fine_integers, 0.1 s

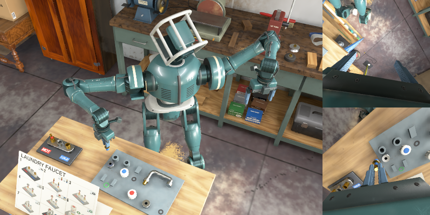R 298 -400 139, -1 -1 -100, 82 57 -1, 11. L 310 354 324, 0 0 -100, 0 100 0, 110. Base. Camera 1277 -284 1384, -68 12 -72, 17 98 -1
29847,-39955,13931,-14542,-27784,148,1076,31030,35414,32426,-22,31412,-14,11000,0,0,0

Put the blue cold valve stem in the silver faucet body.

27827,-44459,15131,-14550,-27784,150,0,31005,35394,32458,-14,31408,-9,11000,-12,-7,0
